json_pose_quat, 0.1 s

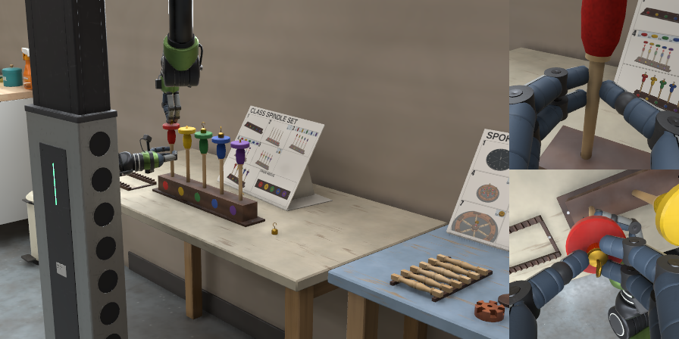R 419 242 264, -2 -3 -100, -33 -94 4, 8, tips 0 -13 145, 12 13 146, -12 11 146. L 413 238 145, 98 21 0, 21 -98 0, 7, tips 0 12 144, 12 -12 146, -12 -11 147. Base. Camera -1139 -1610 740, 70 66 -26, 68 -73 0
{"right": {"position": [0.419, 0.242, 0.264], "rotation": [0.018, 0.986, -0.168, -0.006], "gripper": 0.008, "thumb": [0.000, -0.013, 0.145], "index": [0.012, 0.013, 0.146], "middle": [-0.012, 0.011, 0.146]}, "left": {"position": [0.413, 0.238, 0.145], "rotation": [0.075, -0.703, -0.077, -0.703], "gripper": 0.007, "thumb": [0.000, 0.012, 0.144], "index": [0.012, -0.012, 0.146], "middle": [-0.012, -0.011, 0.147]}, "base": [0.000, 0.000, 0.000]}

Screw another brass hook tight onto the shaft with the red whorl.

{"right": {"position": [0.419, 0.243, 0.264], "rotation": [0.015, 0.990, -0.138, -0.003], "gripper": 0.011, "thumb": [0.000, -0.015, 0.145], "index": [0.012, 0.015, 0.146], "middle": [-0.012, 0.013, 0.146]}, "left": {"position": [0.412, 0.239, 0.146], "rotation": [0.069, -0.704, -0.072, -0.703], "gripper": 0.000, "thumb": [0.000, 0.002, 0.140], "index": [0.012, -0.002, 0.142], "middle": [-0.012, 0.000, 0.142]}}
